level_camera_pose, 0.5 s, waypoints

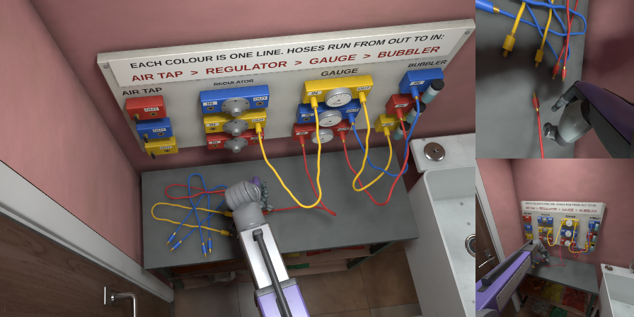R 88 1209 375, 70 71 -10, -46 55 70, 10, tips 15 27 122, 15 68 123, 7 36 87, -8 31 78, -19 32 70. Base. Camera 1277, 0 92 40, 100 0 0
R522802344570571490454555570010t500500500i500500500m500500500r500500500l500500500 B500500500

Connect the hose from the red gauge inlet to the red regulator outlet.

R521805342537590477464537586010t500499500m500500499l500500501
